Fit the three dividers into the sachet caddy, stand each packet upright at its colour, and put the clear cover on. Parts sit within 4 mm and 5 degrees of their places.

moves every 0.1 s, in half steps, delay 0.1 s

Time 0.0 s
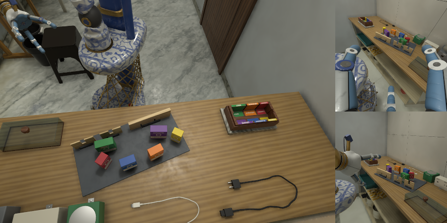C560 R374636414573538443432535436142t500418647i571541647m429541647e390561468

hold
R505500493500500504500t500506500i495497500m505497500
R514502482497500512500t500512500i490494500m510494500
R524504471493498521500t500511500i490494500m510494500
R531508460493498527500t500509499i491495499m509495499
R536508454492498531500t500506500i491495500m509495500
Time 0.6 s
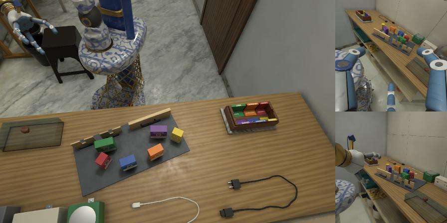C560 R377637409569544442429525434123t500430647i560535647m440535647e394560467

R536508454492498533500t500505500i490495500m510495500
R536506454492496533500t500506500i490494500m510494500
R536508452492496533500t500507500i490494500m510494500
R538508452492496533500t500508500i490494500m510494500
R538506454492496531500t500508500i490494500m510494500
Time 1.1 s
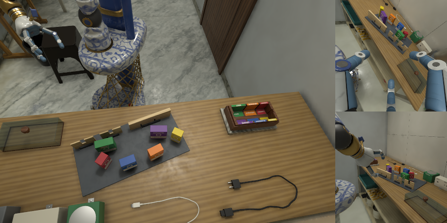C560 R387640396555559441428498431094t500441647i545526647m455526647e411557463

R538508452494496532500t500508500i490494500m510494500
R536508452494496534500t500508500i490494500m510494500
R536508454494494534500t500508500i489494500m511494500
R536508454496494532500t500511500i489494500m511494500e561510499
R536508452496492532500t500512500i489494500m511494500e556510501
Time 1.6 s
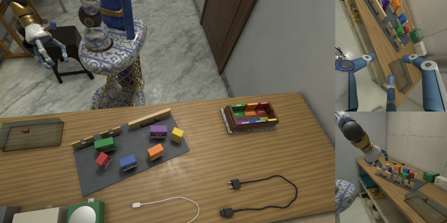C560 R397643382537571440437472428057t500456647i528516647m472516647e431559462

R536508450496492534500t500512500i495497500m505497500
R534508450498492532500t500512500i495497500m505497500
R534510450500490532500t500513500
R531510447502488531500t500503499i494496498m506496498
R529510445504486531500t500509496i485491493m515491493
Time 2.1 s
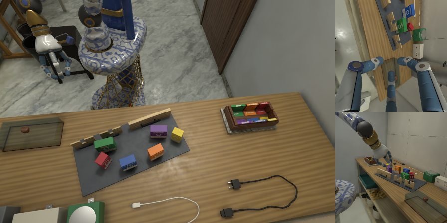C560 R405645370522578442453456423034t500473647i521512647m479512647e438561463

R527512443507486529500t500502500i499499500m501499500e489498478
R527512443507484527500t500506499i496498499m504498499e486498468
R523512440509482527500t500498502i507504503m493504503e487500456
R522512438511482526500t500500501e507510442
R520512438513480522500t500499501e535524428
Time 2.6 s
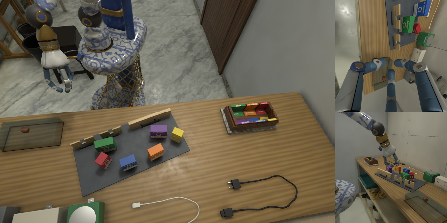C560 R411649355509586450477453415024t500477646i516509645m484509645e436560456

R520516438516478520500e550536418
R516518439518478518500
R512518439518478516500
R510516439519476512500
R507516440521476511500
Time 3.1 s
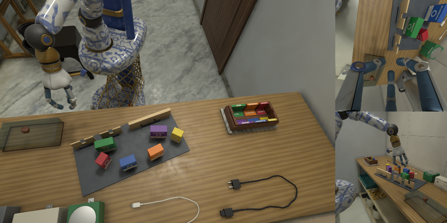C560 R415653339501594466502466406029t500477646i519511646m481511646e447570434

R503516442521476509500
R503516442521476507500
R501516442522476505500
R501516442522476503500
R499524443520476500500
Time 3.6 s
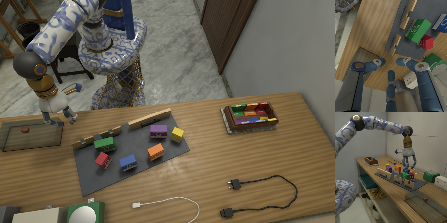C560 R416657324499599486524487404029t500477646i519511646m481511646e446586411

R500534448518478500500e457584422
R501544460514482500500e467580438
R501550474508488499500e478556463
R499538488502494498500
hold
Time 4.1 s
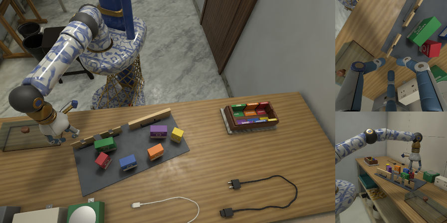C560 R416668314500600500539500408029t500477646i519511646m481511646e437605394

R502502500
hold
hold
R498502500
R496518498
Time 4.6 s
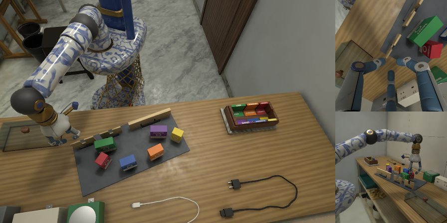C560 R416669314500600500540500408029t500477646i519511646m481511646e436606393

R496534498
R497542496
R496542498500502502500
R496542498
R500540500
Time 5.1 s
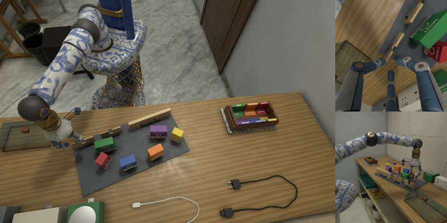C560 R415678314500600500539500408029t500477646i519511646m481511646e437610392

R500538500
R500538500
R500534500
R500530502
R500518502
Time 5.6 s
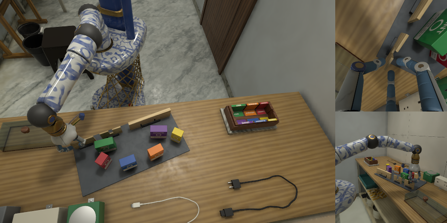C560 R415689313499600500539500408029t500477646i519511646m481511646e439614390

hold
hold
Rt500503500i498499500m502499500
Rt500505500i496498500m504498500
hold
Rt500505500i496498500m504498500
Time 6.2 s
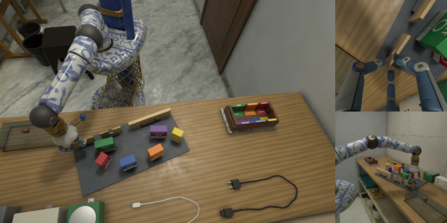C560 R415690314499600500539500408023t500480646i517510646m483510646e439614390

Rt500505500i496498500m504498500
Rt500505500i496498500m504498500
Rt500505500i496497500m504497500
Rt500505500i496497500m504497500
Rt500499500i496497500m504497500
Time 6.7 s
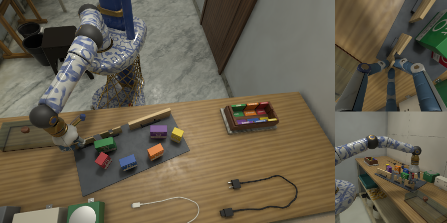C560 R415690314499600500539500408012t500487647i512507647m488507647e439614390

Rt500499500i500500499m505497500
Ri501500499m506496499
Rm506496499
Rt500504498i496497499m504497497
Rt500508496i491495496m506495495
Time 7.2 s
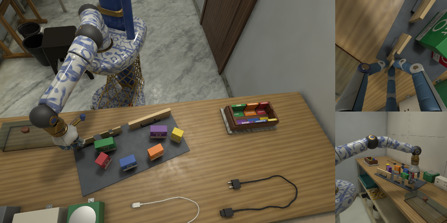C560 R415690314499600500539500408008t500485647i511506646m494505647e439614390

Rt500511495i488493494m509493493
Ri491494495
hold
Ri493495496
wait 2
R500474500i493494495m508492494
R500450498
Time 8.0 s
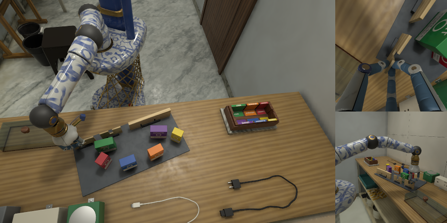C560 R415690314499600500539500408003t500487647i507505645m495505646e439614390

R500436500
R500434500
R498432500
R498432500m507492495
R502432502500498498500
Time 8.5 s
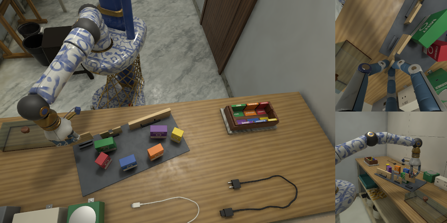C560 R415674313499600500539500408003t500487647i507505645m495504646e437609392

R507432507496496498500e504476513
R518434518486492498500e536446539
R531442530478486497500e558424566
R539454541472482497500
R539466543470482496500i494494496m506491494
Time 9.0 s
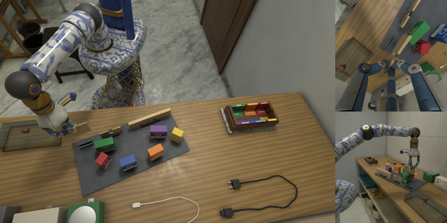C560 R418657317502600491544491411003t500487647i507505645m494504646e442597400

R541474545470482498500
R541474545470482500500
R541476543470482500500
R541476543470482500500
R539476543468484502500
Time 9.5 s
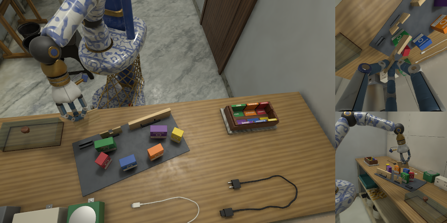C560 R430649327508593463558466426003t500487647i507504645m494504646e452577426

R539476545467484504500
R537478541471486505500
R534480536473488505500t499510495i495494497m506492496
R527486527479490504500
R518490518488492503500
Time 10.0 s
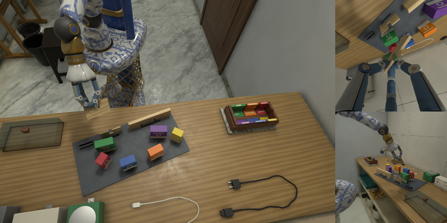C560 R440643337512580440568450447003t500487647i507504645m494504646e445564450

R507496507
R504498502498500500500
hold
hold
hold
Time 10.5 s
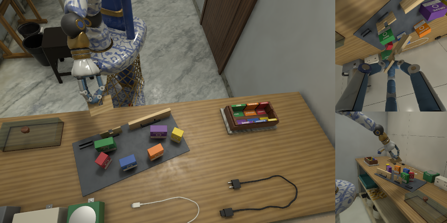C560 R442642340513576436570447452003t500487647i507504646m494504646e440562454

B501504502
R498500500 B501510507
Rt499510495i496493496 B502517512
B503524517
B505532521
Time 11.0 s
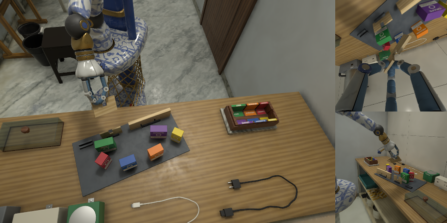C560 R448642339514576436571447453003t500487647i507504646m494504646e444562453

Ri491495495m509494494 B505538525
B506543529
B506547532
B506550534
B506553536
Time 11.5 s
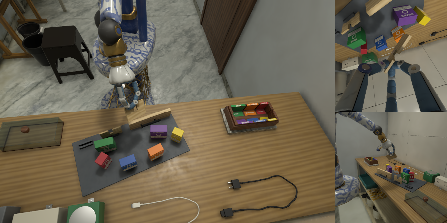C560 R480642334520576438575447460003t500487647i507504645m495504646e466562447

B507556538
B507557539
B507556538
B506555537
B506553536
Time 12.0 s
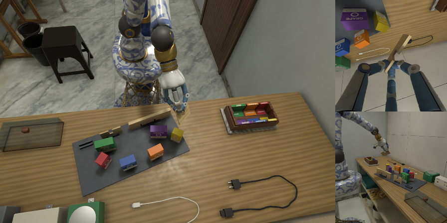C560 R532642333529576442580448472003t500487647i507504645m495504646e504562442

B506550534
B506546531
B505541528
B505536524
B504530520
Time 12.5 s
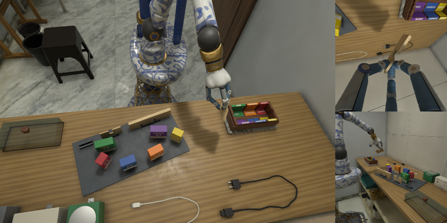C560 R569642337535576445583448481003t500487647i507504645m495504646e526562443

B503523516
B502516511
B502509506
hold
hold
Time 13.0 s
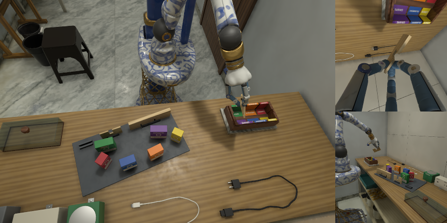C560 R587642340538576447584448485003t500487647i507504645m495504646e538562444

hold
hold
hold
hold
R509504501503496507500
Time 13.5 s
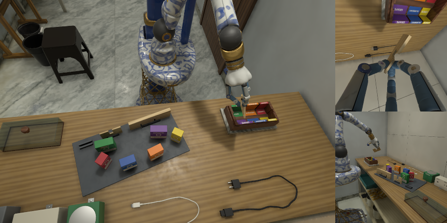C560 R586642340538576447584447485003t500487647i507504645m495504646e538562443

R521510504509494512500
R533518504514490520500
R539522505516488524500
R541524506518484525500
R542524507519484526500
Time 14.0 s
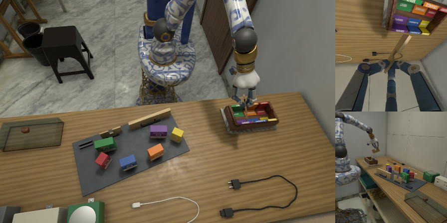C560 R593646341530586458592462488003t500487647i507504645m495504646e551568443

R544526505519484526500
R544526505520484524500
R544524505521482522500
R544524505522482521500
R544526505522482521500
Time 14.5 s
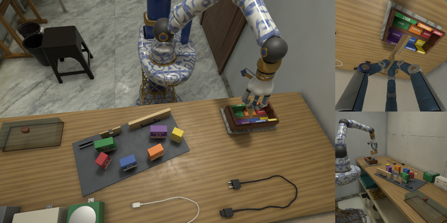C560 R604653343513597479599486498003t500487647i507504645m495504646e566580434

R544528505522482521500
R542534504522484518500
R537542504521484515500
R526548504517488510500
R515548502510494506500
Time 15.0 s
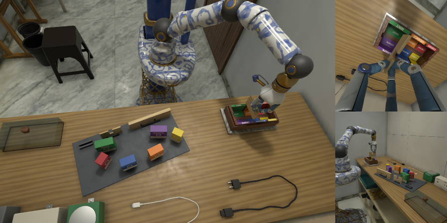C560 R615662345497600499599503512003t500487647i507504645m495504646e576596418

R506530501
hold
hold
hold
hold
R506508506
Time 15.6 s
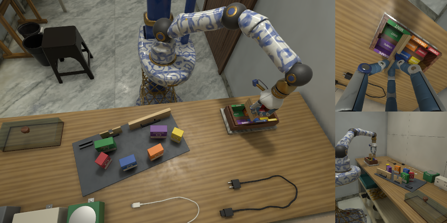C560 R616668345496600502599504513003t500487647i507504645m495504646e578601415

R511516509499498502500
R514520511
R513516510
R507508507
hold
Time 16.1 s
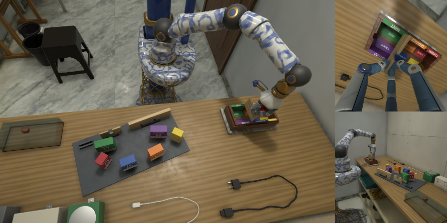C560 R619672348495600501599505514003t500487647i507504645m495504646e579603416

hold
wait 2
R504500500500502500500
R509500501
R507500500
hold
